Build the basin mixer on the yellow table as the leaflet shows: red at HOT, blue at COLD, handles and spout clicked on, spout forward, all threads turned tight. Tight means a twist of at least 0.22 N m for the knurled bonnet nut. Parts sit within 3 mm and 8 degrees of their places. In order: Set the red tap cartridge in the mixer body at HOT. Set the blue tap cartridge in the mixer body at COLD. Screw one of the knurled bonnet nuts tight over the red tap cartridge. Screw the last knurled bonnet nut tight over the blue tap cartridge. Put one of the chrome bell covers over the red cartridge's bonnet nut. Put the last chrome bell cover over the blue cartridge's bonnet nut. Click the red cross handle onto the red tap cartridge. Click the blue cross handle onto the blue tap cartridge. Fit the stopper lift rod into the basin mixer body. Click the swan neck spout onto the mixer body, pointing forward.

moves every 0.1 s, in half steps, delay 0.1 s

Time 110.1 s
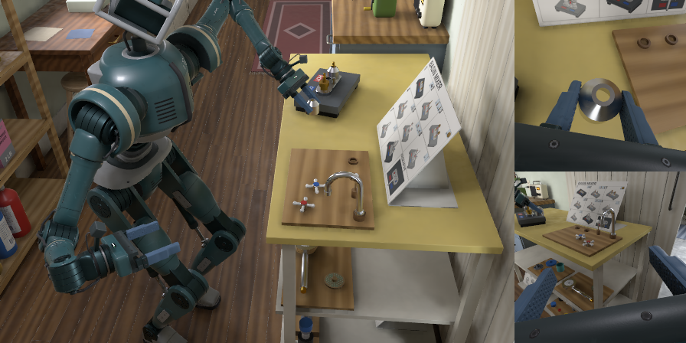C537 R439693453584508554554477419110e361721483 L538708621565568465453500412045e463639695

L533466605500464500500
L533468605500464500500
L533470605500464500500
L532472607500464500500
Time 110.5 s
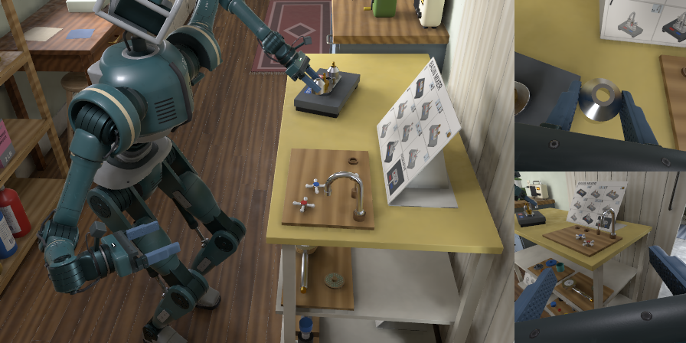C537 R439693453584508554554477419110e361721483 L545702643572568483478500402045e453631694

L532476607500464500500
L529482602500466500500
L527488594502470500500e497488493
L521498568502476500500e505496497
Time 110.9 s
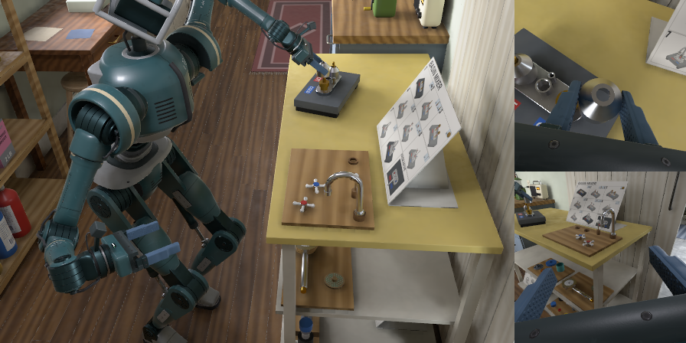C537 R439693453584508554554477419110e361721483 L551698664573568501502500400045e450627693

L513508543500484500500
L505510519
L501504506
hold
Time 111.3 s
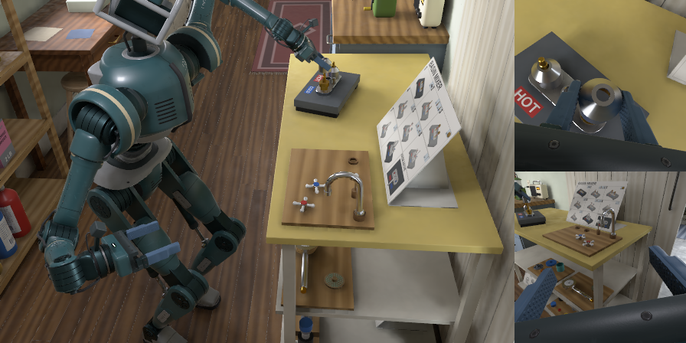C537 R439693453584508554554477419110e361721483 L553699670573568506509500400045e451628693

hold
L498506498
L498514498
L498518498
L500520500
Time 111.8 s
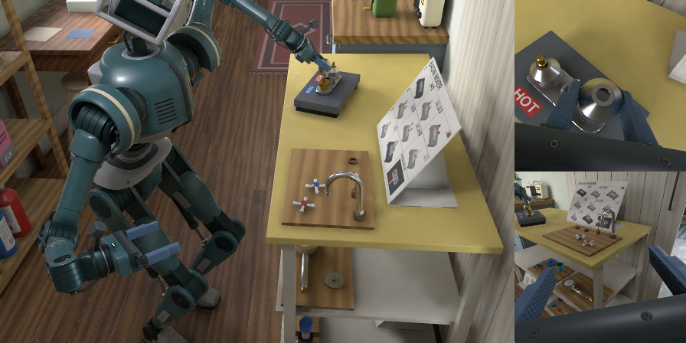C537 R439693453584508554554477419110e361721483 L553701670573568506509500400045e452630694

L500530498
L500544500
L500554500
L500556500
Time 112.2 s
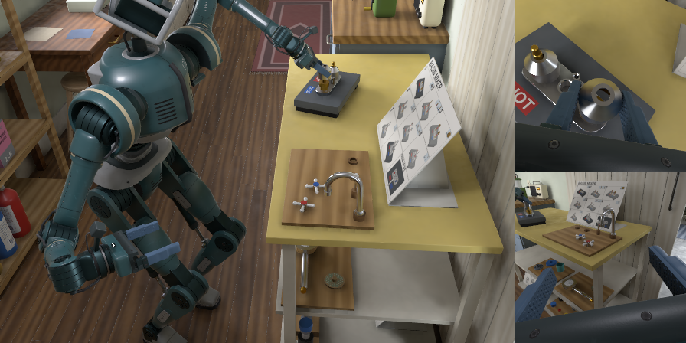C537 R439693453584508554554477419110e361721483 L553710670573568506509500400045e454636696

L500548498
L500538498
L498520498
L501510496500500500500
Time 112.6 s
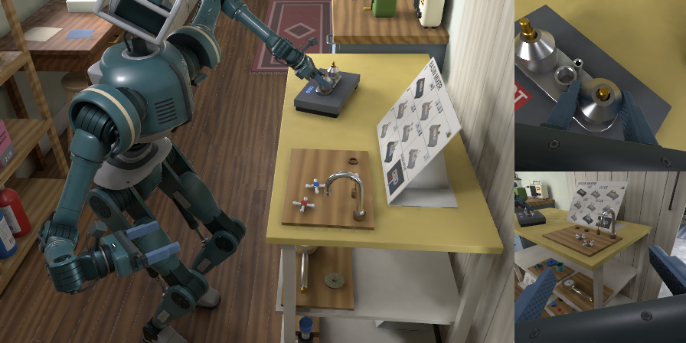C537 R439693453584508554554477419110e361721483 L553718670573568507509500400045e456641697

hold
hold
L501502496500500500510
L501502496500500500508
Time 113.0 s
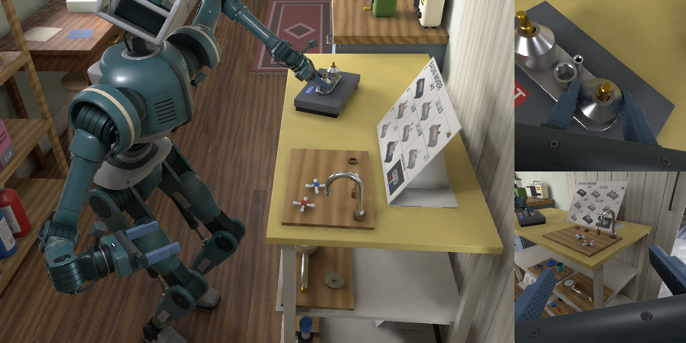C537 R439693453584508554554477419110e361721483 L553718670573568507510500400046e457641697

hold
hold
hold
hold
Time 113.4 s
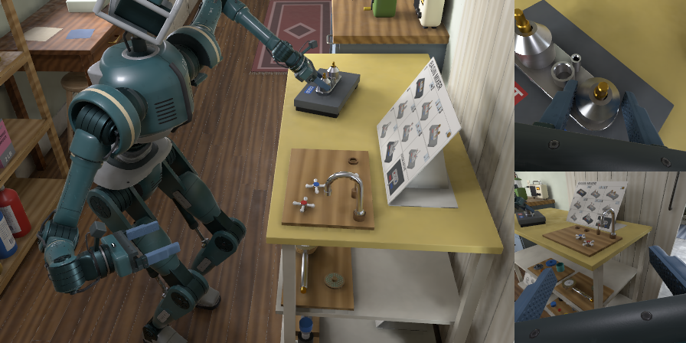C537 R439693453584508554554477419110e361721483 L553718670573568507510500400053e457641697

hold
hold
L500500502
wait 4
Le493510505
Le488522508
L500500500e482530511
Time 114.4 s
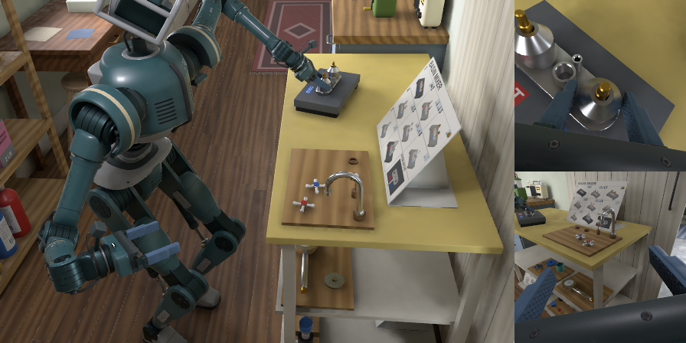C537 R439693453584508554554477419110e361721483 L553718670573568507510500400053e456643698

Le484532509
Le486530508
L500500500e485530507
Le487532506
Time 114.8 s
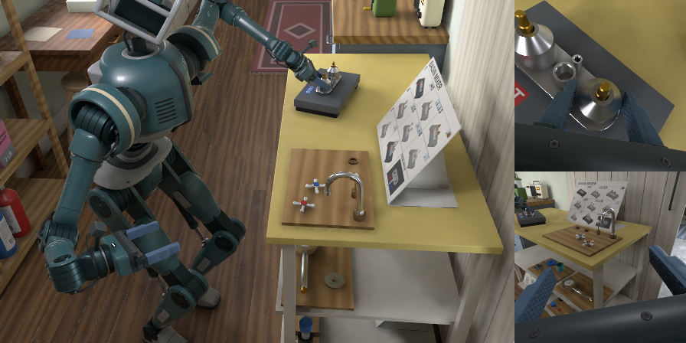C537 R439693453584508554554477419110e361721483 L553718670573568507510500400053e453650699

Le489530504
hold
hold
L498476498500504500500e486500502
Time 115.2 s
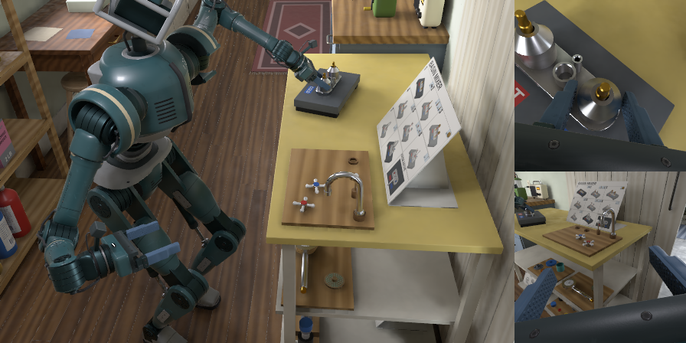C537 R439693453584508554554477419110e361721483 L553718670573568507510500400053e451654700

L497448493500510500500
L497418483500514500500
L495402471500518500500
L491398458500520500500
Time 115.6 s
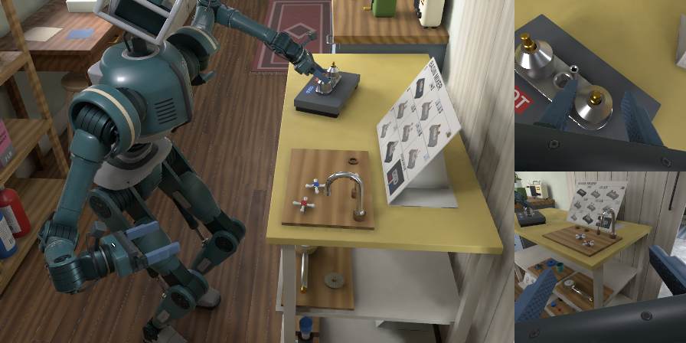C537 R439693453584508553554477419110e361721483 L552705667574568502502500400053e446650700

L487404445500520500487
L486414431500520500500
L482424418498520498500
L479436407498520498500
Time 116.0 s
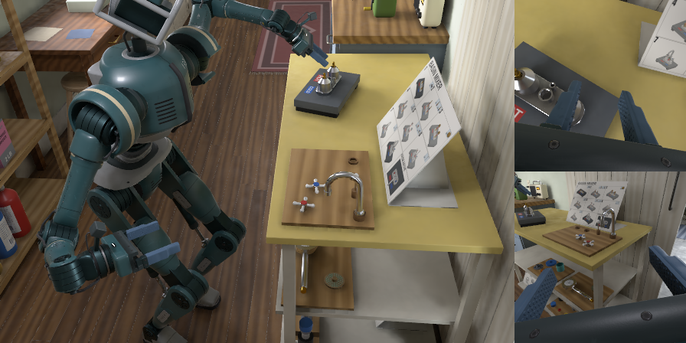C537 R439693453584508553554477419110e361721483 L549686655573567491487500401040e446649700

L478446401498520500500
L477458395500520500500e557520498
L476470392500520500500
L475478388500520498500
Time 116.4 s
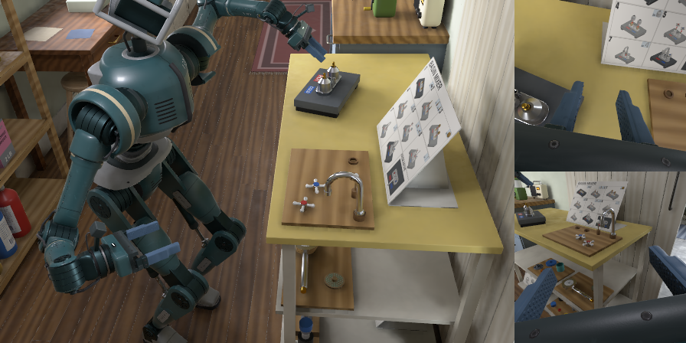C537 R439693453584508553554477419110e361721483 L544675634572567480473500404040e457652699

L475488388498520500500
L475496386498520500500
L475504388498520500500
L473510386500520498500
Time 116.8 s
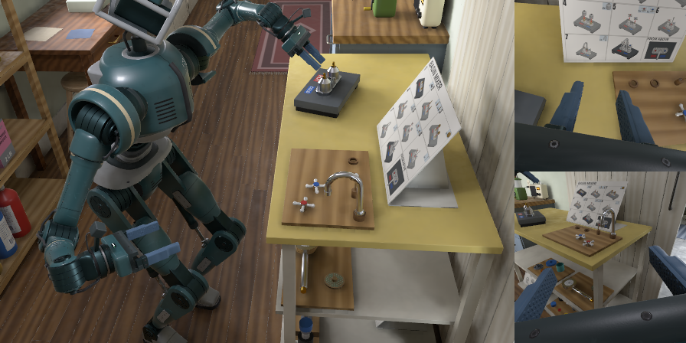C537 R439693453584508554554477419110e361721483 L539673610568567469459500409040e476657693

L473516388500520498500
L473524388498520500500
L474530390498520500500e586530425
L474534392500520500500e579530420
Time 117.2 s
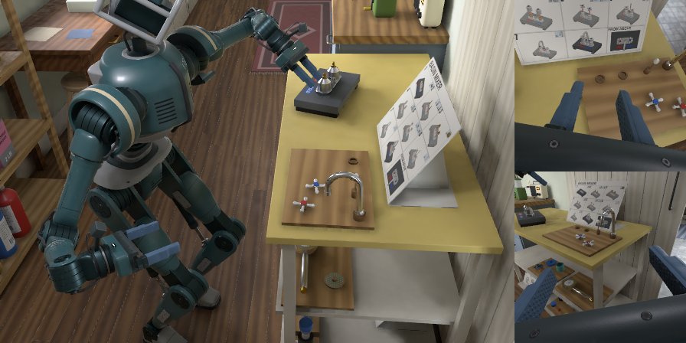C537 R439693453584508553554477419110e361721483 L533677587563566460447500416040e497664678

L474538394500520498500
L473546398500522500500
L474550400498522500500
L474554402498520500500
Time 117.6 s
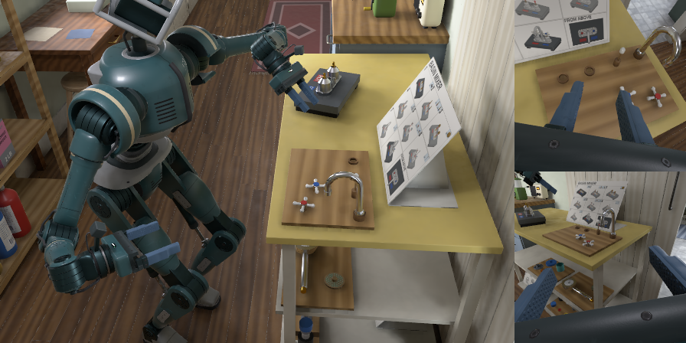C537 R439693453584508553554477419110e361721483 L527687562556566449433500426040e509672661

L474558404498520500500
L475564408500520498500
L476568413500520498500e511540433
L478574415500520500500e506540442
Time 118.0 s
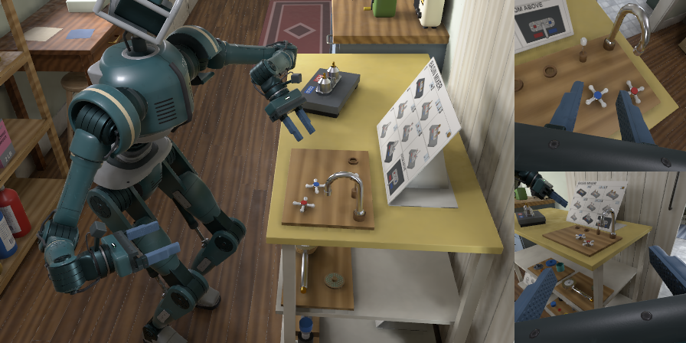C537 R439693453584508553554477419110e361721483 L521701543549565442423500436040e514682645

L479576419498520500500e499542449
L480578428498520500500
L482574438500518500500
L487560455500514500500
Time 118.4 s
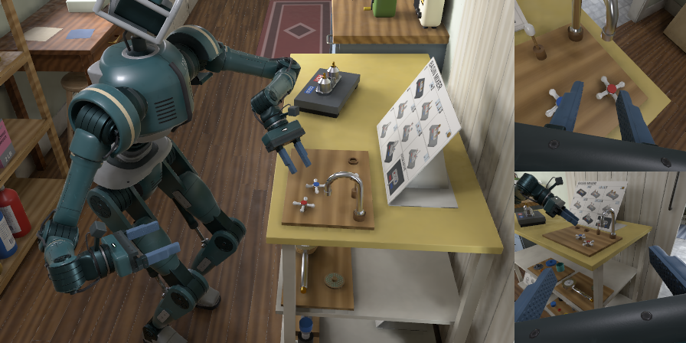C537 R439693453584508554554477419110e361721483 L517716527540565435415500447040e513691634

L493540470500510500500
L498518487
L499506496
hold
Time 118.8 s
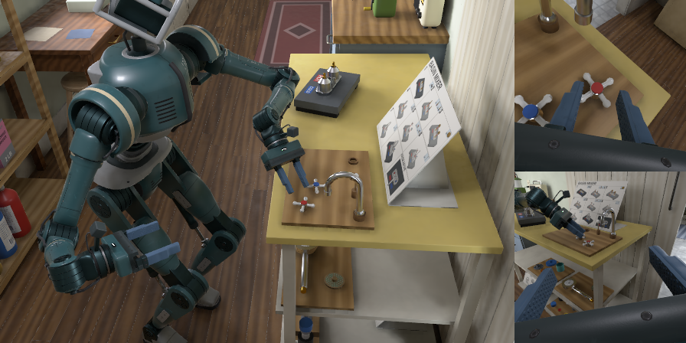C537 R439693453584508554554477419110e361721483 L516722523537565434413500451040e512693632

hold
L505510495
L510522488
L516532480
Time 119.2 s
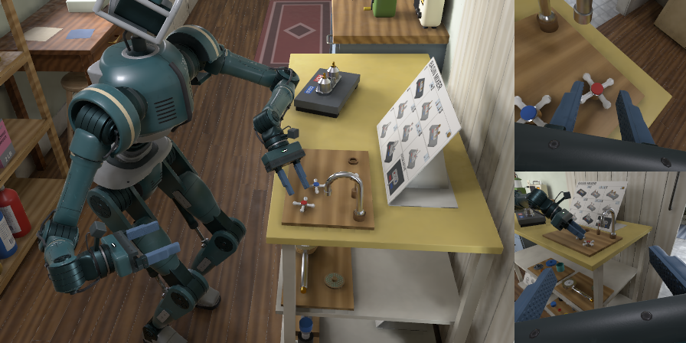C537 R439693453584508554554477419110e361721483 L517724521537565434413500451040e512694631

L516534478498502498488
L511528482
L508520487500500500500
L505508493
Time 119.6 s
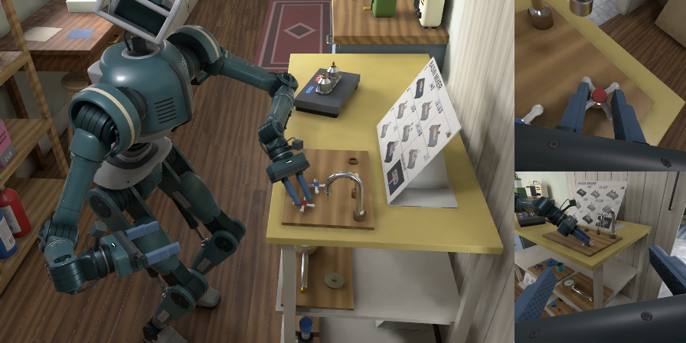C537 R439693453584508554554477419110e361721483 L520730518537564433413500452028e511697628

hold
hold
L500500500500500500472
hold
hold
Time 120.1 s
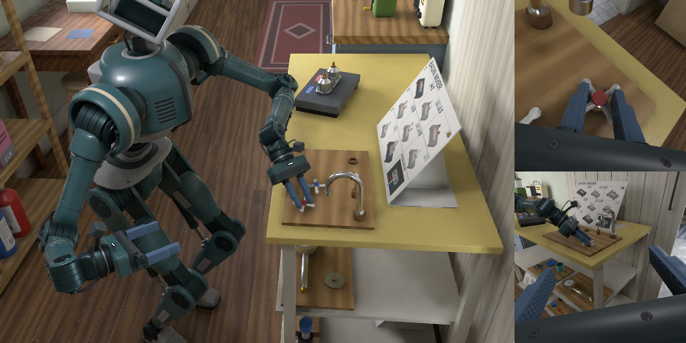C537 R439693453584508554554477419110e361721483 L520730517537564433413500452020e511697628

hold
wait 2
L500496500
L501488506500498500500
L509468530500492500500e508482522
